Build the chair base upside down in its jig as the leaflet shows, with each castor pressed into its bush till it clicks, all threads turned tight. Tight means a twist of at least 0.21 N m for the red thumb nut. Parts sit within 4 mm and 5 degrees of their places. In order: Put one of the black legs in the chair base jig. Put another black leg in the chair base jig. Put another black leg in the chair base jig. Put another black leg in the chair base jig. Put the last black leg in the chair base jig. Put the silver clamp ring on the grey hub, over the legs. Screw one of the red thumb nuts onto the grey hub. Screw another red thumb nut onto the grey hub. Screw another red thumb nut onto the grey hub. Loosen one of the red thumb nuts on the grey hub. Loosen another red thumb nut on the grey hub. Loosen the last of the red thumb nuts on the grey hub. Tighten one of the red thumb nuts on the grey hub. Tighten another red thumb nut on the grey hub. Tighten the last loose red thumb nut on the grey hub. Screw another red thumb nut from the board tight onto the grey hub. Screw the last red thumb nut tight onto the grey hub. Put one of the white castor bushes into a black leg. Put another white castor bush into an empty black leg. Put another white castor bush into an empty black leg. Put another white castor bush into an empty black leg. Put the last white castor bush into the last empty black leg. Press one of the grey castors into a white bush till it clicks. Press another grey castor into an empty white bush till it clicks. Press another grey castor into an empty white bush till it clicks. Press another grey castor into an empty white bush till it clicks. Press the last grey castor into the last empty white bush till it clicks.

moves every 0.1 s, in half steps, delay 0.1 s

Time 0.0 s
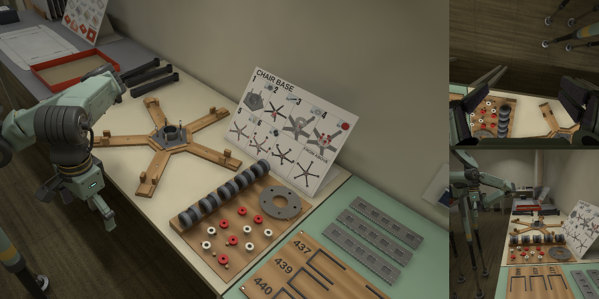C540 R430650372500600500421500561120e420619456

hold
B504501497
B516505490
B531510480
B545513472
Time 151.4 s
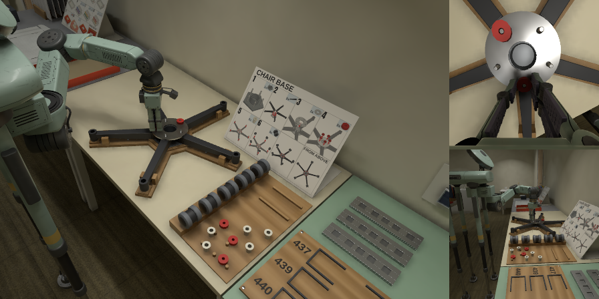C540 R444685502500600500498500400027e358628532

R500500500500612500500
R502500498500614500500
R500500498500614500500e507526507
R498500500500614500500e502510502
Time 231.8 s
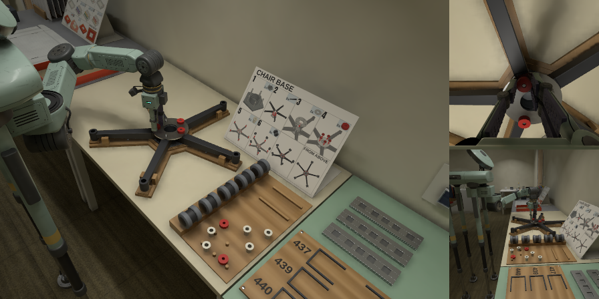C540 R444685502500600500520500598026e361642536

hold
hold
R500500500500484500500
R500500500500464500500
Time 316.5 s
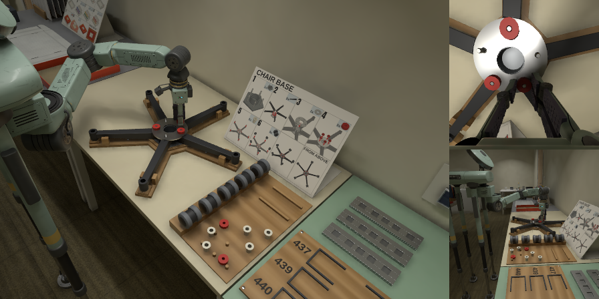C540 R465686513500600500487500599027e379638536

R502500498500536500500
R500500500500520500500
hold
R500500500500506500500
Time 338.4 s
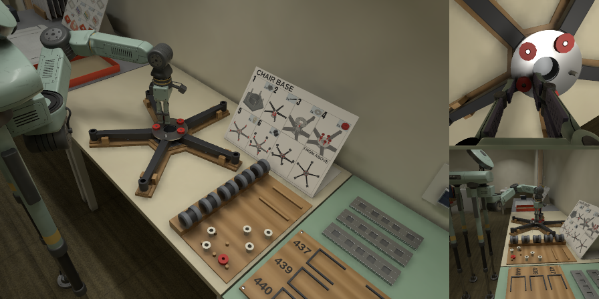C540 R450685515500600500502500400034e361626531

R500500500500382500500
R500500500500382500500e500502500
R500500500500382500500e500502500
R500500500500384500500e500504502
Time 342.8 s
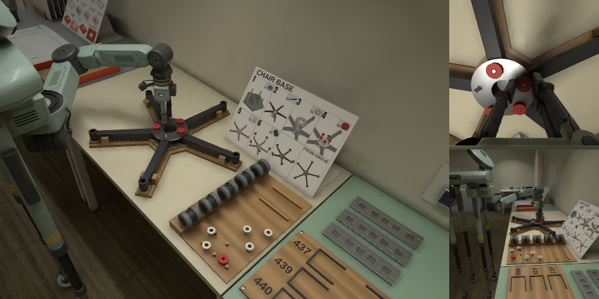C540 R450685515500600500495500600034e364642536

R500500500500380500500e491460491
R500500500498382500500
R500500500500382500500
R500500500500382500500
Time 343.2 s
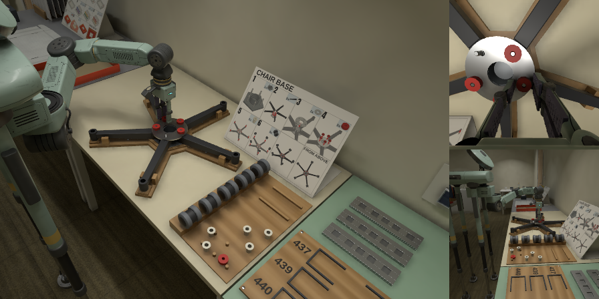C540 R450685515500600500424500565034e363635535

R500500500500380500500
R500500500500380498500
R500500500500382498500e495474491
R500500500500380500500e498488496
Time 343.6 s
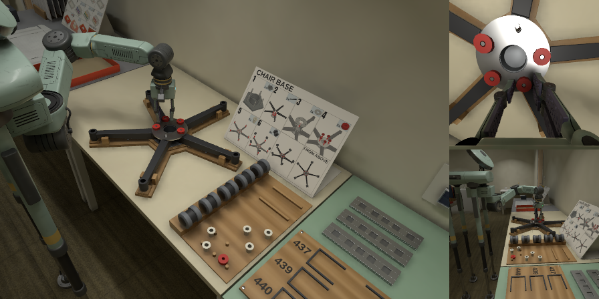C540 R451685515500600500401500487034e362627532

R500500500500382500500e500504502
R500500500500384500500e500506502
R500500500500384500500e498494498
R500500500500384500500e500500500
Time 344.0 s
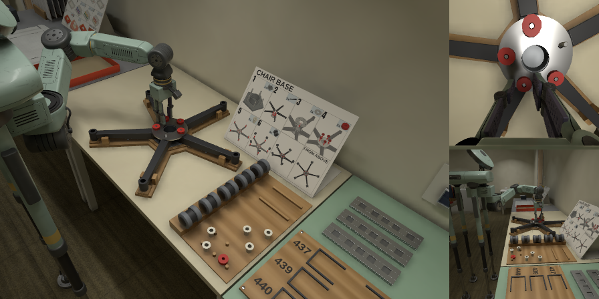C540 R451685515500600500436500424034e362626532

R500500500500382500500e500500500
R500500500500382500500e500508502
R500500500500384500500
R500500498500384500500e500504502
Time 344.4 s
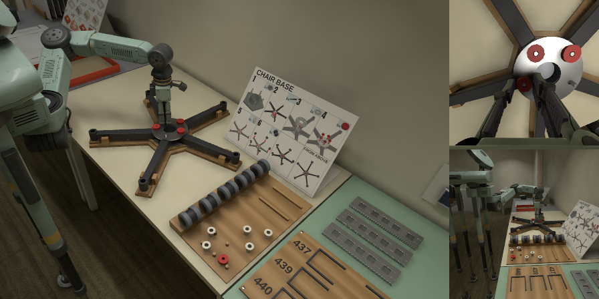C540 R450685515500600500524500403034e362626532

R500498500500382500500e500498500
R500500500500384500500e500504502
R500500500500382500500e500498498
R500500500500382500500e500506502
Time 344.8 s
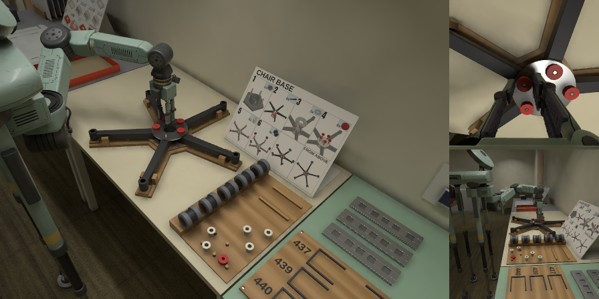C540 R450685515500600500588500452034e362626532

R500500500500380500500e500500500
R500500500500384500500e500494498
R500500500500392500485e502504502
R500500500500430500500
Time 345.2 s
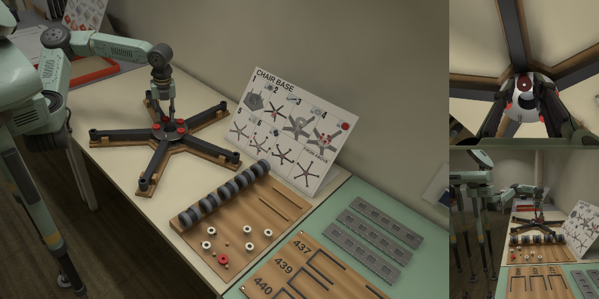C540 R450685515500600500595500533034e361626531

R500500500500482500500
R500500500500544500500e503522508
R500500500500590500500
R500500500500614500500
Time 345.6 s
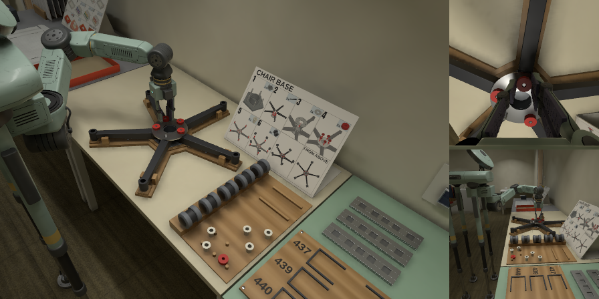C540 R451685515500600500586500550027e362628532

R500500500500616500500
R500500500500616500490
R500500500500616500500e509538509
R500500500500618500500e505522506
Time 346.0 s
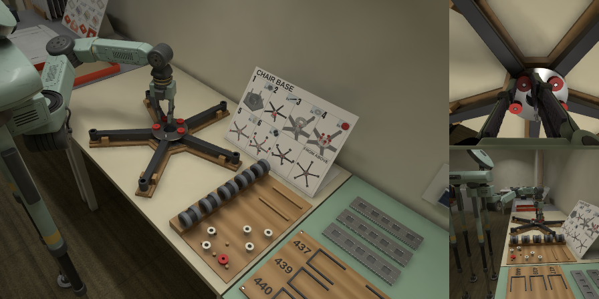C540 R451685515500600500596500471026e363635535

R500500500500618500500e502502500
R500500500500618500500
R500500500500618500500e500494498
R500500500500620500500
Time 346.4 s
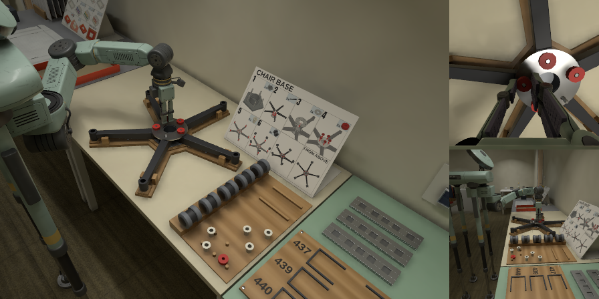C540 R451685515500600500543500410026e364639535

R500500500500618500500e502512504
R500500500500616500500e500498500
R500500500500618500500e498492498
R500500500500616500500e500500500
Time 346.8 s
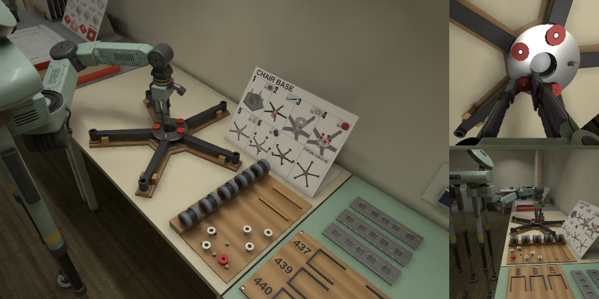C540 R451685515500600500462500408026e364639536

R500500500500618500500e498492498
R500498500500618500500
R500498500500618500500e498500500
R500498500500620500500e498500500
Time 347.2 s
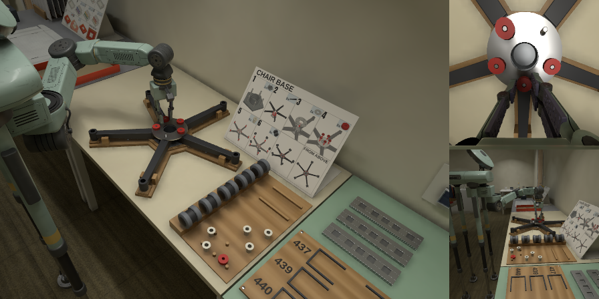C540 R451685515500600500406500465026e364638535

R500498500500616500500
R500498500500620500500e498500500
R500498500500616500500e498492498
R500498500500616500500
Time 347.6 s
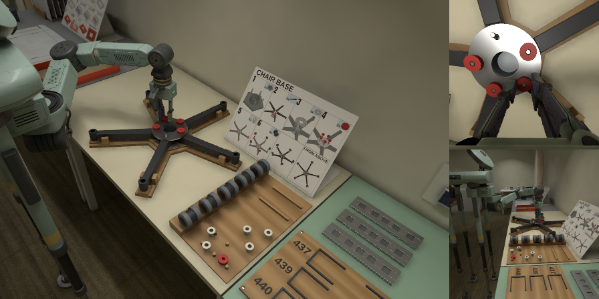C540 R451685515500600500412500548026e364639536

R500498500500616500500
R500498500500618500500
R500498500500610500500
R500498500500574500500
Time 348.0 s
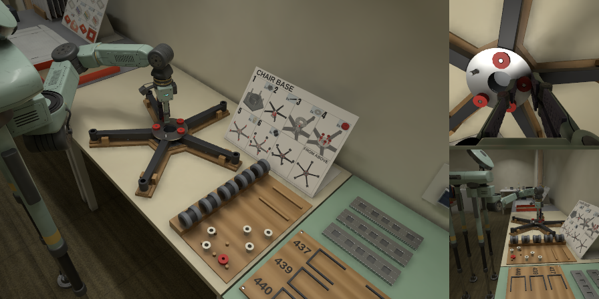C540 R451686515500600500475500597026e365643536

hold
hold
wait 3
R500496500
hold
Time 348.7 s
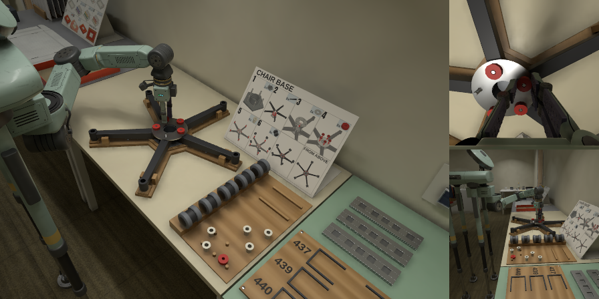C540 R451686515500600500507500600026e365645537

hold
R500496500500454500510
R500496500500408500507e484436488
R498496500500384500500e480418482
R498498500500382500500
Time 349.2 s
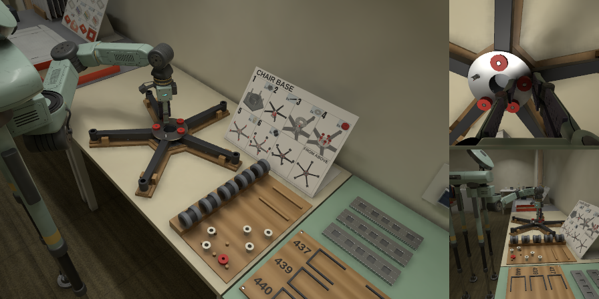C540 R451685515500600500466499594034e364640536

R500502500500384498500
R500500500500382498500e495478493
R500500500500380500500
R500500500498380500500
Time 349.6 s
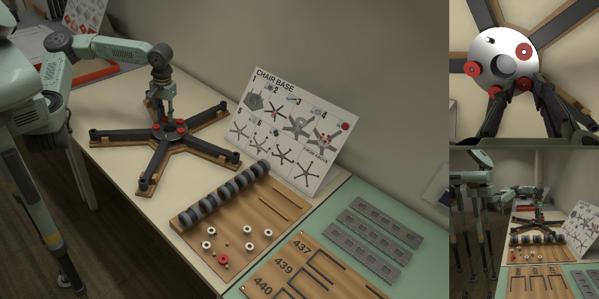C540 R450685515500600500407500538033e362630533

R500500500500384500500e495468489
R500498500500382500500e495486494
R500500500500382500500e498506502
R500500500500384498500
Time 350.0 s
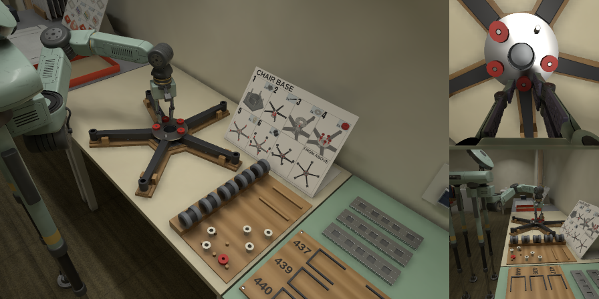C540 R451685515500600500410500456033e362625531

R500500500500384500500e498504502
R500500500500382500500e500500500
R502502500500382500500e503514506
R498500500500382500500e500496498
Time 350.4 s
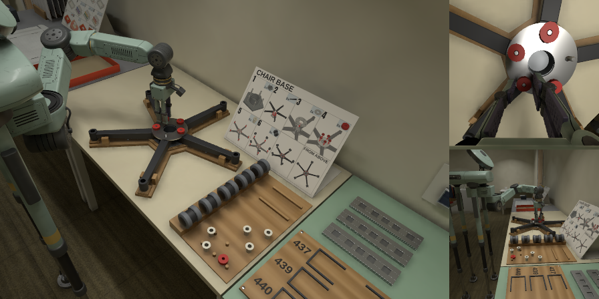C540 R451685515500600500471500404033e362626532

R500498500500382500500e500500500
R498500500500382500500e500496498
R500500500500382500500e500496498
R500500500500384500500e500500500
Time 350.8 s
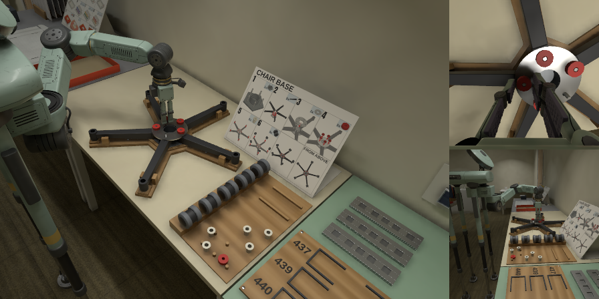C540 R450685515500600500552500415033e362626532

R500500500500384500500e502500500
R500500500500382500500e502508504
R500500500500382500500
R500500500500384500500e502504502
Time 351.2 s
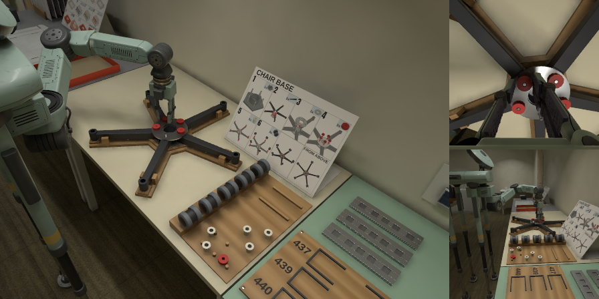C540 R450685515500600500598500481033e361626532

R500500500500382500500e500498498
R502500500500390500466
R500500500500428500500
R500498500500482500500
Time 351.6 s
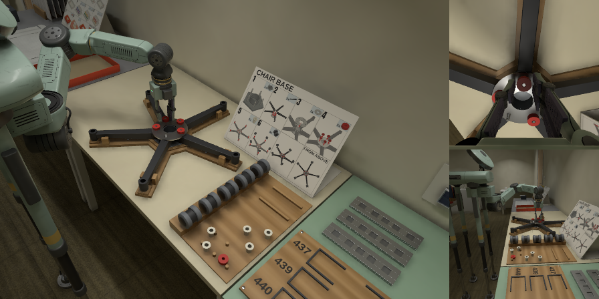C540 R451685515500600500583500556030e362624531

R500500500500542500500
R500500500500588500500e504538516
R500500500500610500500
R500500500500612500500
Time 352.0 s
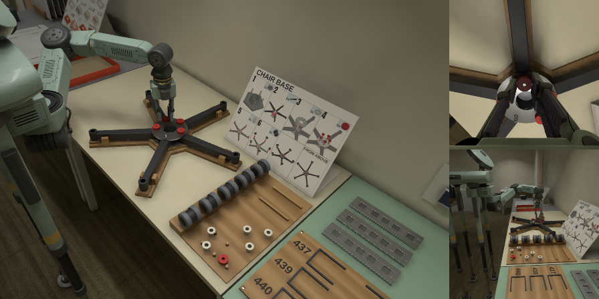C540 R450685515500600500597500524026e362626532

R500500500500614500500
R500500500498612500500
R500500500498612500500e507542511
R500500500500614500500
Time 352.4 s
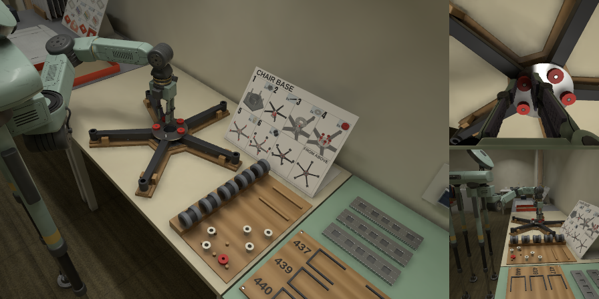C540 R450685515500600500584500446026e363634534

R500500498500612500500e502516504
R500500498500616500500e500500500
R500500498500616500500
R500500500500614500500e498494498
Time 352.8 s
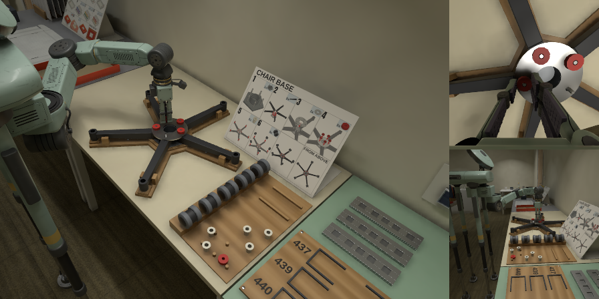C540 R451685515500600500519500402026e364638535

R500498498500612500500e498494498
R500498498500614500500
R500498498500614500500e500498500
R498498498500616500500e500494498
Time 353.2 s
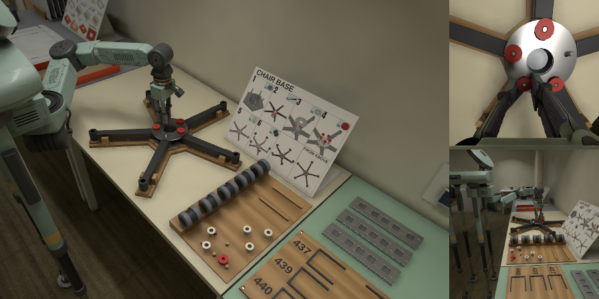C540 R451685515500600500443500418026e364639535

R498498500500614500500e500500500
R498498500500612500500e500494498
R498498500500614500500
R498498500500614500500e502504500
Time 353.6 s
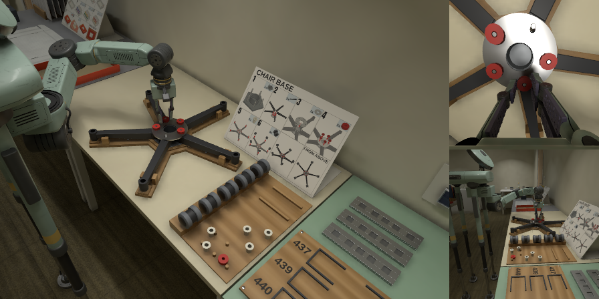C540 R451685515500600500401500483026e363638535

R498498498500618502500e500496500
R498498500500614502500
R498498502500616500500e500492498
R500500502500616498500e496490496
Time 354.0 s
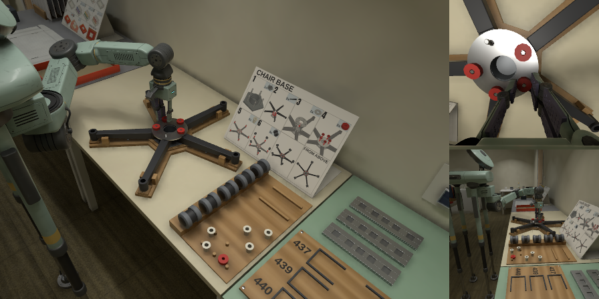C540 R450685515499600500419499559026e364638535

R502500502502616498500
R502500502502614500500
R498500500502590502500
R500500500500560500500
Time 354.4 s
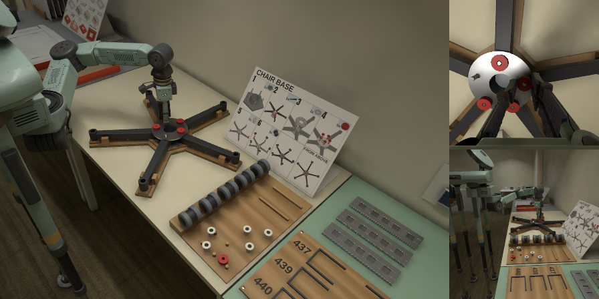C540 R450685515500600500483500599027e364639536

R500500502500536500500
R502500500500522500500
hold
R502500500
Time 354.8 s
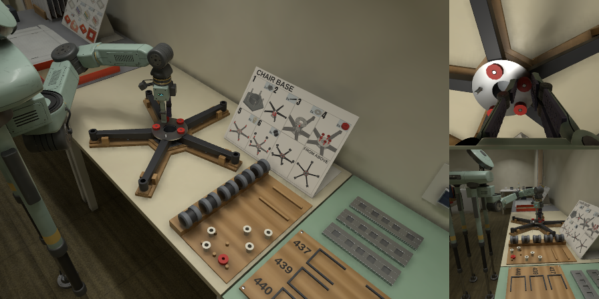C540 R450685515499600500505500600026e364642536

hold
hold
R502500500500502498510
hold
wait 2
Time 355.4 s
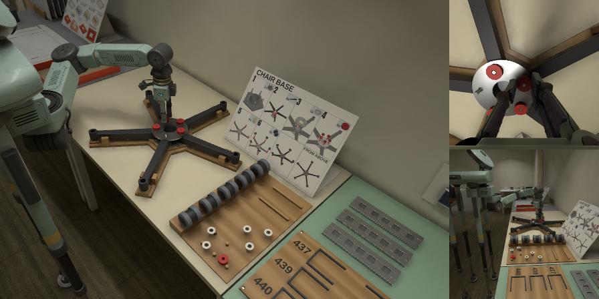C540 R450685515500600500506500600027e364642536

hold
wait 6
R500502500
hold
hold
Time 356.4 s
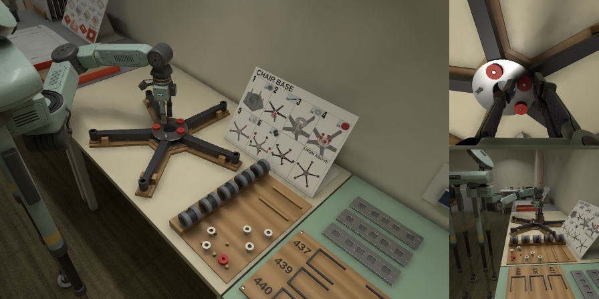C540 R450685515500600500507500600036e364643536

hold
R500488500
R502474498
R505462487500494500500
R511460471500486500500
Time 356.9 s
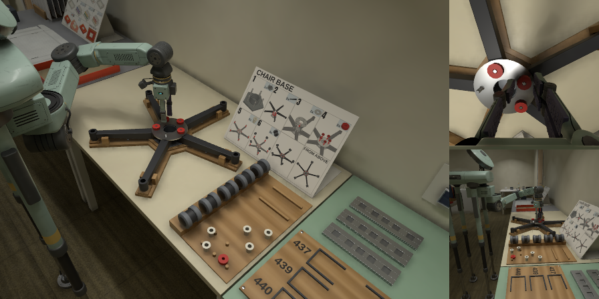C540 R451683515500600500507500600036e365641536

R523472441500472500500
R536488411500458500500
R545500388500446500500
R549500380500440500500e587444482
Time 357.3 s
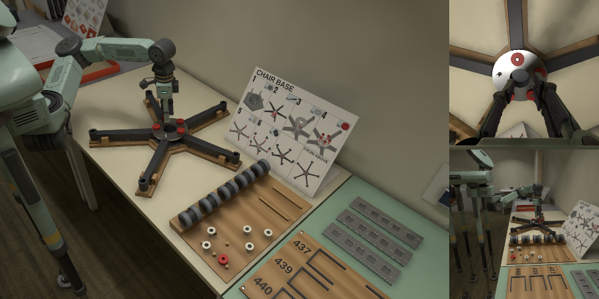C540 R455677504500600500488500599036e372634535

R548500376498440500500e592440473
R550500373498438500500e603462472
R550500371498438500500e613480469
R550500375498440498500e617496464
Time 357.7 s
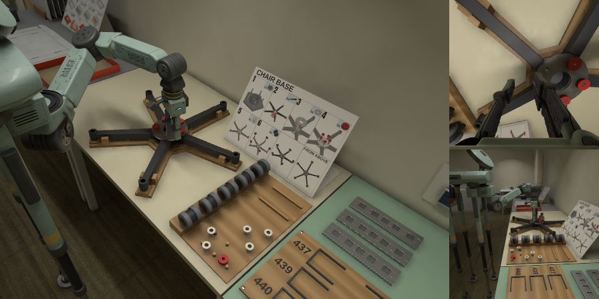C540 R465677479500600501448499585036e392624530

R548500376498440498500e616498454
R550500375498438498500e621512446
R552500373500438498500e617504434
R550500373500438498500e614510424
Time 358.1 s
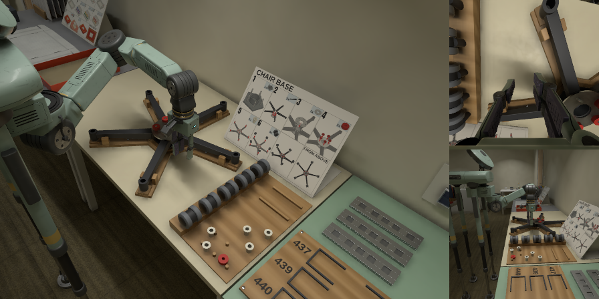C540 R475677453500600500417499556036e416623521

R548500376500438498500e601500416
R550500373498438498500e594496407
R550500375498440498500e587506403
R550500375498440498500e579508396
